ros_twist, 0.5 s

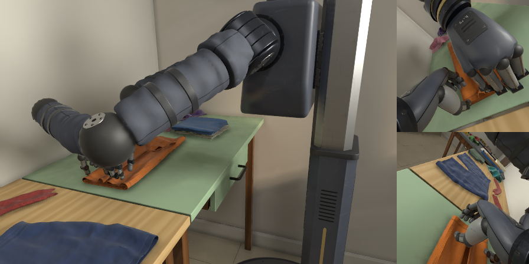R 418 250 846, 0 0 -100, -13 99 0, 36, tips 15 22 124, 21 72 125, 4 73 125, -12 73 121, -28 75 109. L 527 265 846, 0 -1 -100, -13 99 0, 35, tips 15 -22 124, 21 -72 125, 4 -72 125, -12 -73 122, -28 -75 109. Base. Camera -120 818 1201, 44 -84 -31, -89 -45 -4

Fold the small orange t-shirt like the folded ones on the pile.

right_twist: {linear: {x: 0.003, y: -0.009, z: -0.043}, angular: {x: 0.00, y: 0.00, z: 0.00}}
right_gripper: {position: 0.036}
right_thumb: {thumb_x: 0.000, thumb_y: 0.000, thumb_z: 0.000}
right_index: {index_x: 0.000, index_y: 0.000, index_z: 0.000}
right_middle: {middle_x: 0.000, middle_y: 0.000, middle_z: 0.000}
right_ring: {ring_x: 0.000, ring_y: 0.000, ring_z: 0.000}
right_little: {little_x: 0.000, little_y: 0.000, little_z: 0.000}
left_twist: {linear: {x: 0.003, y: -0.011, z: -0.042}, angular: {x: 0.00, y: 0.00, z: 0.00}}
left_gripper: {position: 0.036}
left_thumb: {thumb_x: 0.000, thumb_y: 0.000, thumb_z: 0.000}
left_index: {index_x: 0.000, index_y: 0.000, index_z: 0.000}
left_middle: {middle_x: 0.000, middle_y: 0.000, middle_z: 0.000}
left_ring: {ring_x: 0.000, ring_y: 0.000, ring_z: 0.000}
left_little: {little_x: 0.000, little_y: 0.000, little_z: 0.000}
cmd_vel: {linear: {x: 0.000, y: 0.000}, angular: {z: 0.000}}
